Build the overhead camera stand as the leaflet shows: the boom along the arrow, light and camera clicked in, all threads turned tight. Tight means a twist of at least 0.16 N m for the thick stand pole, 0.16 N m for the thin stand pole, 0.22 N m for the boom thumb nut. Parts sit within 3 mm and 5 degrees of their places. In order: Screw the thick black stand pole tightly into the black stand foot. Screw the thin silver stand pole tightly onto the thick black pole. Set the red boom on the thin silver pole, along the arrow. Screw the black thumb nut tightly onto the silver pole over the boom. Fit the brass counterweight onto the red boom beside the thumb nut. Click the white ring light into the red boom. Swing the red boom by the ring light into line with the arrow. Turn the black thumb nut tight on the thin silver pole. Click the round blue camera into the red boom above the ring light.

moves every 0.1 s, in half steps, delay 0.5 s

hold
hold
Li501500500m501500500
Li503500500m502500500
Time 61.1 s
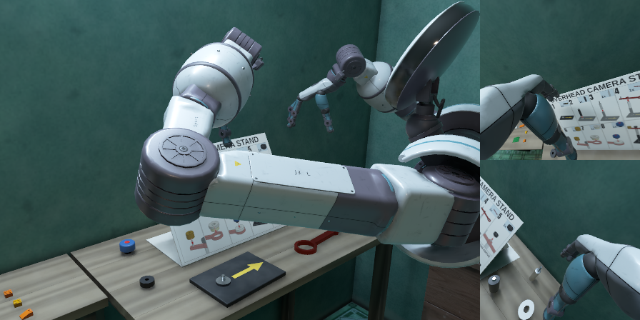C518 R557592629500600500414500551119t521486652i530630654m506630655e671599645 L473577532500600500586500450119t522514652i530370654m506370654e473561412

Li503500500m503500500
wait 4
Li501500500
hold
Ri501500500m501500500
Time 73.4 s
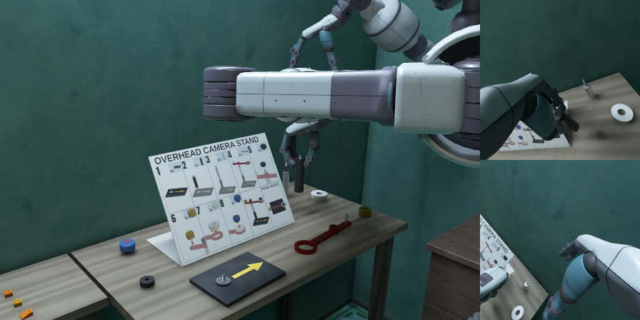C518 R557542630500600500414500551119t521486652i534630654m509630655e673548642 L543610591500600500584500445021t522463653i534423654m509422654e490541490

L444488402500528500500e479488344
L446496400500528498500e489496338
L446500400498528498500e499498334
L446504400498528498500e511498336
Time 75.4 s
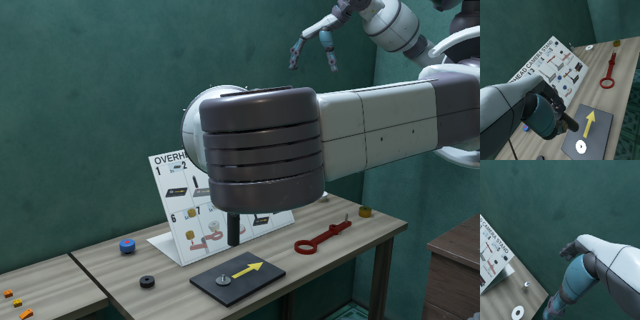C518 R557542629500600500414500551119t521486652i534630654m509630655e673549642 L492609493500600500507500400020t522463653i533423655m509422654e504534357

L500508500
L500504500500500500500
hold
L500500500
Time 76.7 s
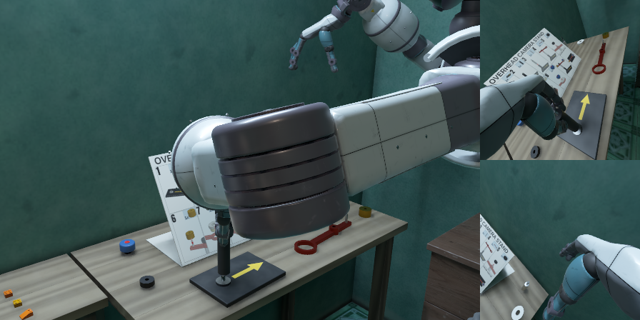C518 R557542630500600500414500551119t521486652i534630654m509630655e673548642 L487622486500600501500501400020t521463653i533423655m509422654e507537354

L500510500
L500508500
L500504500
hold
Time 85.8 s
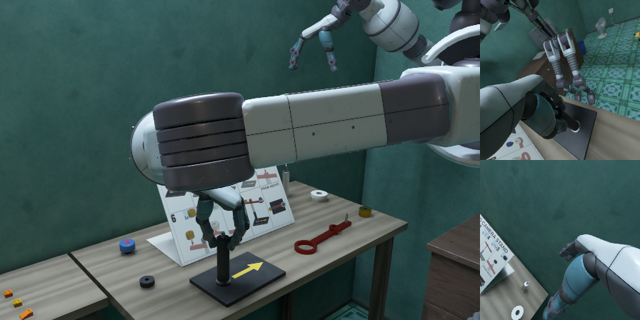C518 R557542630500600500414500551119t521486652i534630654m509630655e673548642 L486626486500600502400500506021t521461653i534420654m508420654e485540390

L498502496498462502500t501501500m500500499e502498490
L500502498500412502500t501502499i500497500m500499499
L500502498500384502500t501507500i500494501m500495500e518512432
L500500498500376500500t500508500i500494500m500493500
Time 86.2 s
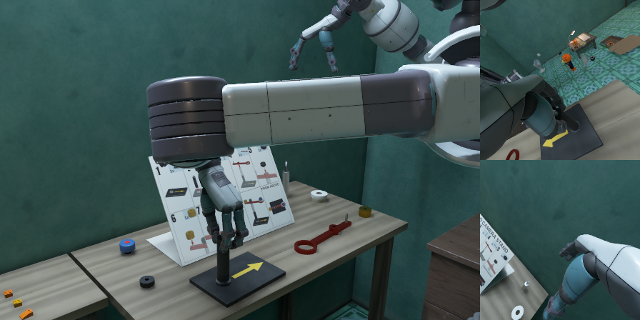C518 R557542630500600500414500551119t521486652i534630654m509630655e673548642 L486626487501600501439500579022t520462653i534420654m508419655e479538407

L502500498500376500500e534510400
L502502496502376500500m500499500e542504390
L502500498502376500500
L502500498504376500500t500499501e558496382
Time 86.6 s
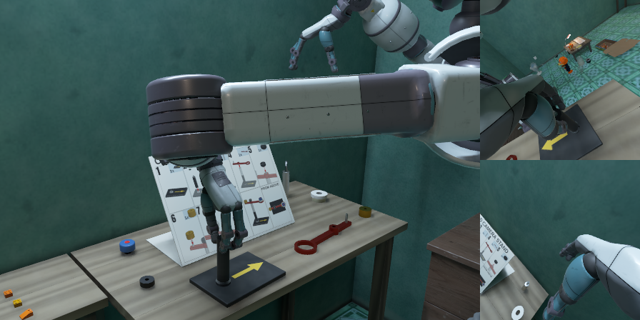C518 R557542630500600500414500551119t521486652i534630654m509630655e673548642 L486626487500600500428500570026t521464653i534418654m509417654e480538406

L502500498504382500500t500496501i500504501m501504500
L502498498504388500500i500504500m501505500
L502498500504400500500t500494500i500505500m500505500e556490418
L502498500504412500500t500495500i500506500m500505500
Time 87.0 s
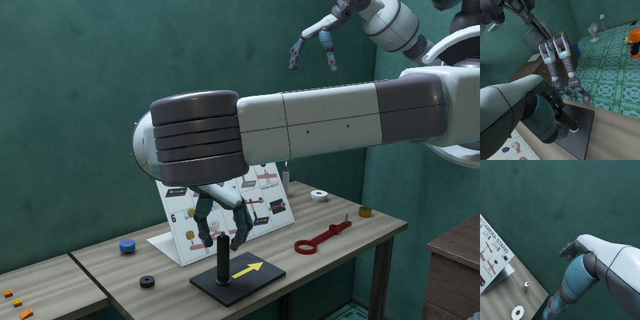C518 R557542629500600500414500551119t521486652i534630654m509630655e673548642 L486626486499600499400499491040t521471653i534412654m509410654e486540388

L502498502504424502500t500495500m500505500
L502500502504432502500t500495500i499500500m500505500
L500498502504452500500t500498500m500505500
Lt501495498i499504499m500501499
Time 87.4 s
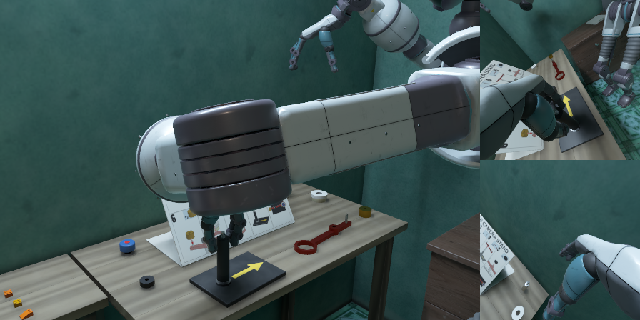C518 R557542629500600500414500551119t521486652i534630654m509630655e673548642 L486627486500600498439498421034t521469654i534415655m509415655e497539367

L502500500502512500500t502488497i500508499m500503498
L502500500500542502500t502487496i500508498m499504497
L500500502500562500500e474500530
L500500502500572500500t502488497i499508498m500505498
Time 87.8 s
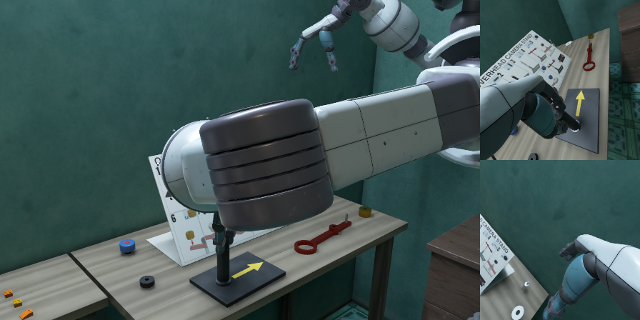C518 R557542630500600500414500551119t521486652i534630654m509630655e673548642 L486627486500600499490499401024t521464654i534419655m509420655e505537357

L500498500500582498500t503486496i499509498m500505498e458504556
L500500500500594498500t503484496m500506498
L500500500498606500500i498510498e442502590
L500500500498616500500
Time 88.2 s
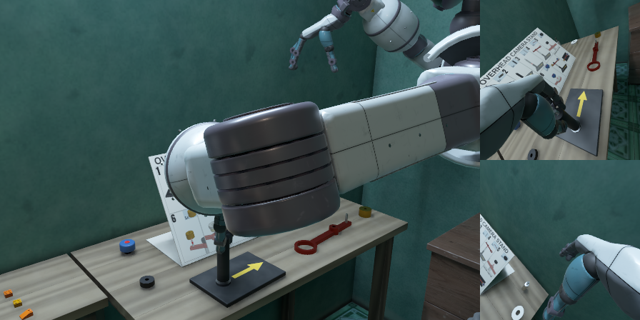C518 R557542629500600500414500551119t521486652i534630654m509630655e673548642 L486626486500600500486500401022t521462653i534419655m509422654e505538357

L500500500498620500500i498510497m500507498e442500612
L500500498498622500500
L498498498498622502500e456492610
L498498498496622502500
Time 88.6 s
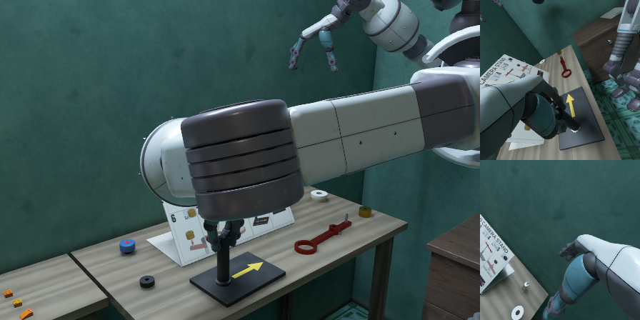C518 R557542629500600500414500551119t521486652i534630654m509630655e673548642 L486627486500600501435500424021t521462653i534420655m509422654e497539367

L498498496496622502500t502492498i499505499m500503499e472484592
L496498496498620502500t501500500i500500501m500501500
L496498496498594502500t501500500i500499500m500499500e488482552
L496500496498550502500t501501500
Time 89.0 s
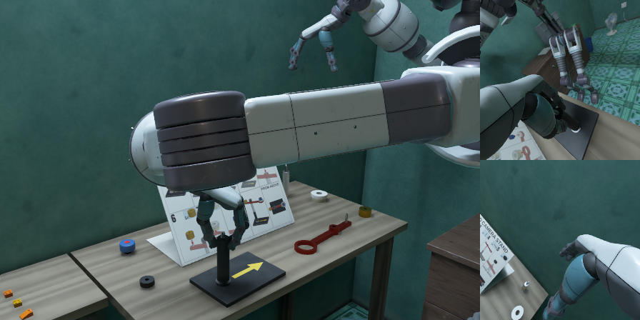C518 R557542630500600500414500551119t521486652i534630654m509630655e673548642 L486627487500600502400500498020t520462653i534420655m509422654e486540388

L496500498498490502500i500498499m500499499
L498502498498430502500t500500499e506508470
L498502498500390502500t501504499i500495500m500496499
L500500498500376500500t501509500i500493500m500492500e522512420
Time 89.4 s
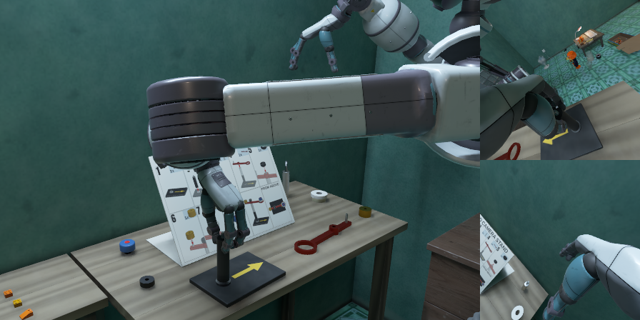C518 R557542630500600500414500551119t521486652i534630654m509630655e673548642 L487627487501600501433500575022t520462653i534420655m508421655e480538406

L500498498502376500500t501508500m501491500
L500500498502376500500i500497500m501495500e538506396
L502502498502376500500t501501500m501500500
L500498498502374500500m500502500e556498382
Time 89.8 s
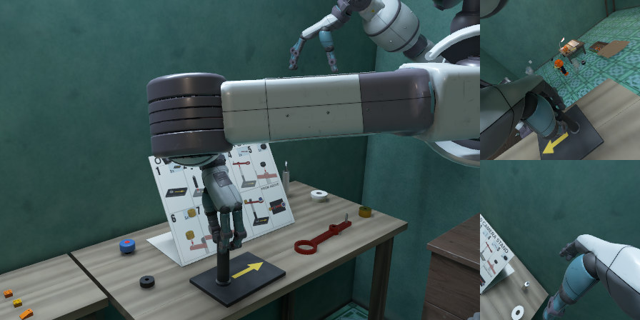C518 R557542630500600500414500551119t521486652i534630654m509630655e673548642 L486627486500600500434500575026t520465653i534418655m509418654e480537407

L502498498504378500500t500496500i500504500m500502500
L502498500504386500500i500505500m500504500e562490394
L502500500504396500500t500496500i500505500m500504500
L500496502504408500500t500497500i500505500m500504500
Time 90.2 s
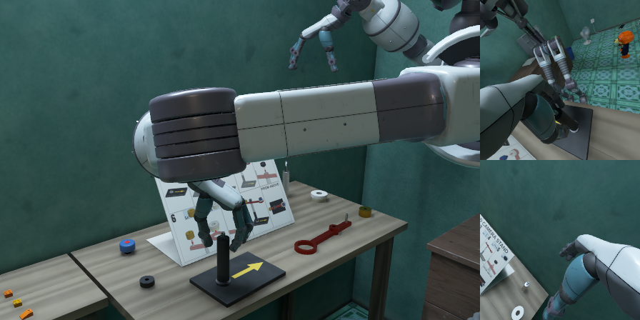C518 R557542629500600500414500551119t521486652i534630654m509630655e673548642 L486627486499600499400499500042t521473653i534412655m509410654e485540390

L500496502506418502500t500497500i500505500m500504500
L502496502504428502500i500501500m500504501e536492454
L502498502504444500500t500497500m500504500
L500498502504468500500t500497500m500505500
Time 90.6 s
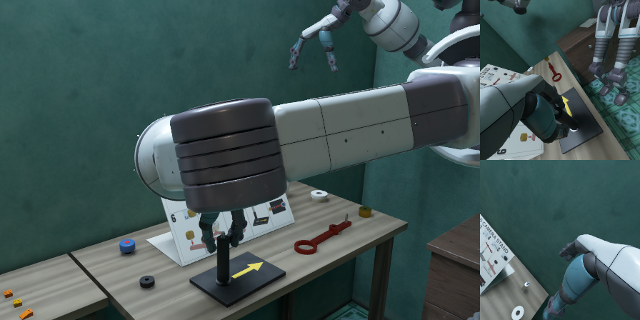C518 R557542629500600500414500551119t521486652i534630654m509630655e673548642 L486627486500600498433498426036t521470653i534415655m509412654e496539369

Lt500497501m500506500
L500498500t500502500
Lt500499499i500502499m499501499
L500500500500510500500t501492498i499505499m499502498
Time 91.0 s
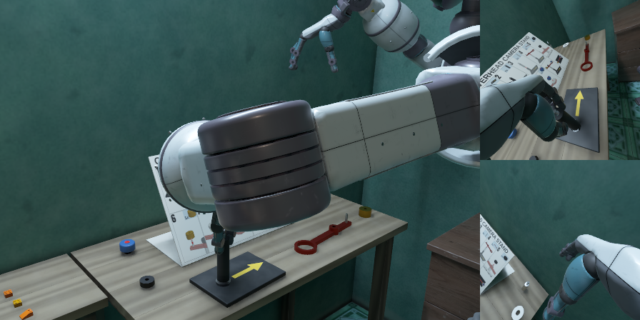C518 R557542629500600500414500551119t521486652i534630654m509630655e673548642 L486627486500600498486498401028t521467653i534419655m509418654e504537357

L500502500500532500500t501490498i499505499m499504498
L498500500500554500500t501490498i499505499m500504498
L498500502500568500500t500490498i499506499m500505498e468500540
L500500504500578500500t500489497i499507498m500506497
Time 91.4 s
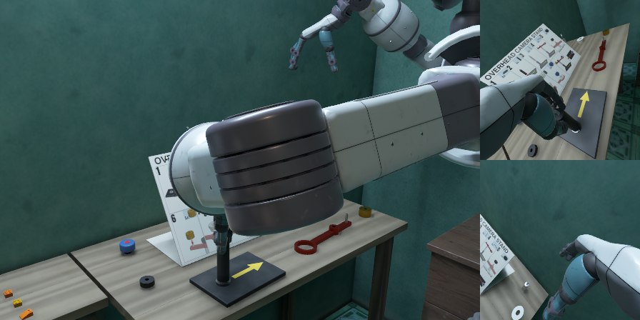C518 R557542629500600500414500551119t521486652i534630654m509630655e673548642 L486626486500600500500500400025t521465654i534418655m510422655e506537355

L500500504498592500500t500487497i499508498
L500502502498602498500t500487496e442508588
L502500502498612498500m500506498
L502500502498618500500e440502614
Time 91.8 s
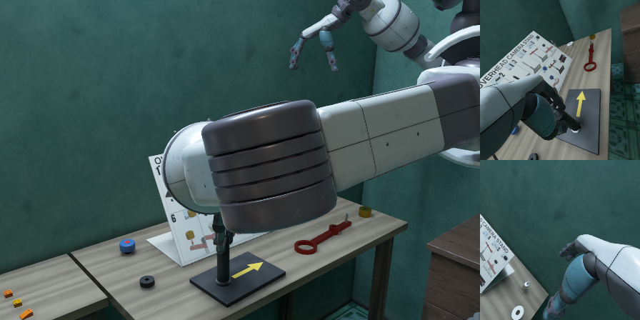C518 R557542629500600500414500551119t521486652i534630654m509630655e673548642 L486626486500600500480500402022t522463653i534420654m509423654e504538358

L502500502498622500500
L504500502496622500500e452494616
L504500500496622500500
L504500500496622502500t500490498i499505499m500504499e468486600
